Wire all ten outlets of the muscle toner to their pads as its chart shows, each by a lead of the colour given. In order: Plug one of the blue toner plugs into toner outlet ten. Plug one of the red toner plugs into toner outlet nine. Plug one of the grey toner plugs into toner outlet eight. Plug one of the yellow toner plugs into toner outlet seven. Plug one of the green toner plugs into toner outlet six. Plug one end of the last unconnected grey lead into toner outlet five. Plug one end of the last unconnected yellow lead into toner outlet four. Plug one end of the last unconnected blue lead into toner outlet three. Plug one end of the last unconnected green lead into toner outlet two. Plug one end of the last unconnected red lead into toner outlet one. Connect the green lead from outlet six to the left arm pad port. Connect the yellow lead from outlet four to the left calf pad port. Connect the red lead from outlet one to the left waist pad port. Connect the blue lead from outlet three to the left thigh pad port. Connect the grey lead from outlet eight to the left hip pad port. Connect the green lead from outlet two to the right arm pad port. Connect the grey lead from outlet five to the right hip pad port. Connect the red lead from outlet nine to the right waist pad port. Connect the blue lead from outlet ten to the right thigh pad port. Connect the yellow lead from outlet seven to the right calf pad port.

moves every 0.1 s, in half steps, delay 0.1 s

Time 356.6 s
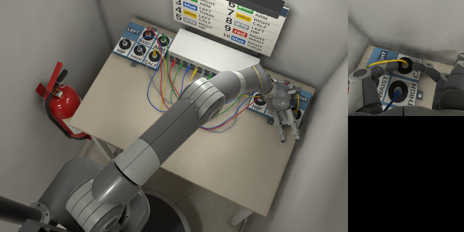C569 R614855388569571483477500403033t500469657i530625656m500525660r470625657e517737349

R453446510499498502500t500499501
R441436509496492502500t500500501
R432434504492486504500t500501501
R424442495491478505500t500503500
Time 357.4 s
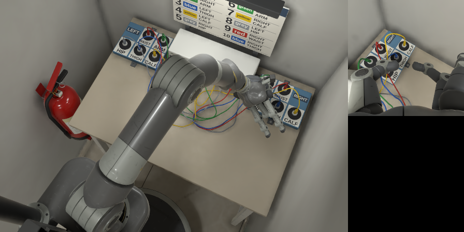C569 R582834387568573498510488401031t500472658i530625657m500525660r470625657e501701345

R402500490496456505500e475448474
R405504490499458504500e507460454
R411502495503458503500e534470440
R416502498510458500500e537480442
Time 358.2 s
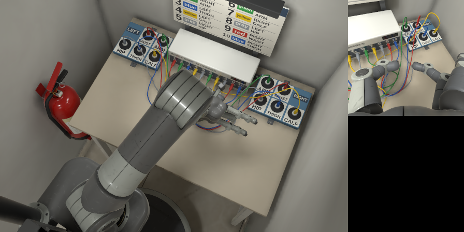C569 R541833387555569548569494428030t500472658i530625657m500525660r470625657e509691327

R409490498529456490500
R414488494530462488500
R426488489527468489500
R442492486520476491500
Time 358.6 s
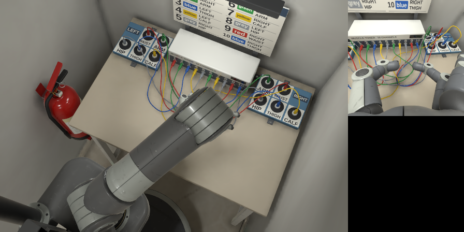C569 R523831387544555571585499448030t500472658i530625657m500525660r470625657e517697322

R462494487515486494500
R481496492509492495500
R495500496
hold
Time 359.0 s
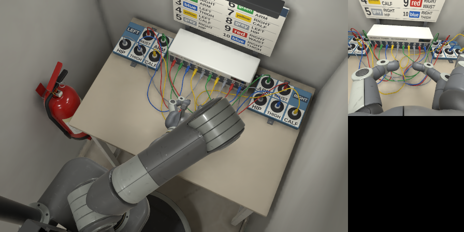C569 R516829384539546580590500457030t500472658i530625657m500525660r470625657e525706320

hold
hold
hold
hold
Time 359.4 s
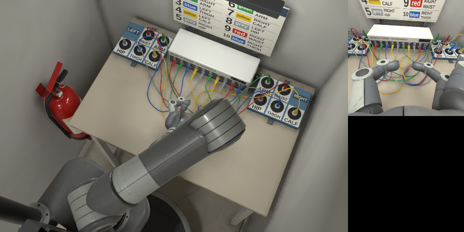C569 R516829384539546580590500457030t500472658i530625657m500525660r470625657e525706320

hold
hold
hold
hold
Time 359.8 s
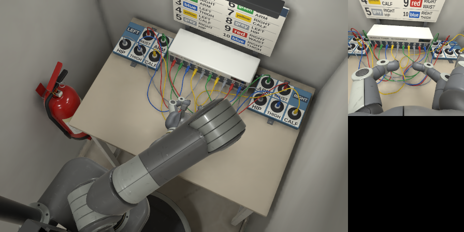C569 R516829384539546580590500457030t500472658i530625657m500525660r470625657e525706320

done
